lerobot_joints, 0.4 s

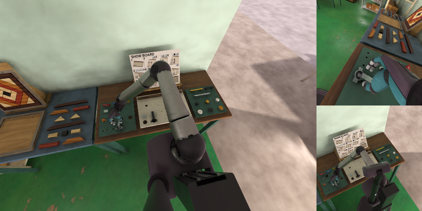R joints -8 77 44 86 -18 24 -42, 378 396 935, -32 -8 -94, 7 99 -11, 41, tips 15 19 124, 24 75 125, 6 75 125, -10 40 66, -22 39 59. Torso joints 883. Base. Head -12 60. Camera 8 143 1752, 49 -10 -87, -20 -98 0
{"j1.pos": -8.0, "j2.pos": 76.7, "j3.pos": 43.6, "j4.pos": 85.5, "j5.pos": -17.9, "j6.pos": 24.3, "j7.pos": -42.0, "grip.pos": 43, "thumb_x.pos": 14.9, "thumb_y.pos": 19.0, "thumb_z.pos": 124.2, "index_x.pos": 23.9, "index_y.pos": 74.8, "index_z.pos": 125.0, "middle_x.pos": 6.2, "middle_y.pos": 75.1, "middle_z.pos": 125.2, "ring_x.pos": -10.1, "ring_y.pos": 40.1, "ring_z.pos": 65.8, "little_x.pos": -21.6, "little_y.pos": 39.0, "little_z.pos": 59.3, "t1.pos": 883.4, "forward.pos": 0.0, "left.pos": 0.0, "turn_left.pos": 0.0, "pan.pos": -11.5, "tilt.pos": 60.1}

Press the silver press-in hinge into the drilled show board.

{"j1.pos": -8.5, "j2.pos": 77.5, "j3.pos": 43.5, "j4.pos": 84.2, "j5.pos": -18.0, "j6.pos": 25.6, "j7.pos": -42.4, "grip.pos": 43, "thumb_x.pos": 14.6, "thumb_y.pos": 18.5, "thumb_z.pos": 124.2, "index_x.pos": 23.8, "index_y.pos": 74.8, "index_z.pos": 125.0, "middle_x.pos": 6.1, "middle_y.pos": 75.1, "middle_z.pos": 125.1, "ring_x.pos": -10.1, "ring_y.pos": 40.5, "ring_z.pos": 65.3, "little_x.pos": -21.4, "little_y.pos": 39.0, "little_z.pos": 59.3, "t1.pos": 883.4, "forward.pos": 0.0, "left.pos": 0.0, "turn_left.pos": 0.0, "pan.pos": -11.5, "tilt.pos": 60.1}
